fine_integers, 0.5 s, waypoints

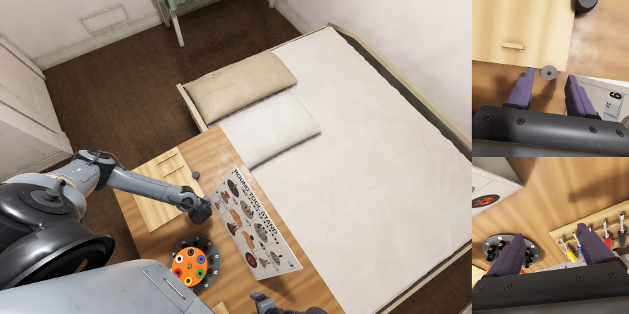R 63 -173 171, -20 15 -97, -60 -80 0, 80. L 216 252 67, 13 33 -93, 92 -38 0, 48. Base. Camera 204 34 1013, 29 22 -93, 61 -79 0
6308,-17339,17117,-28857,9534,3633,8000,21570,25218,6722,-24125,-16148,-4444,4789,0,0,0

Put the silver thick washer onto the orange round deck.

6309,-17328,17113,-28853,9533,3643,8000,21581,25302,1604,-24096,-16423,-4162,4789,-1,8,0
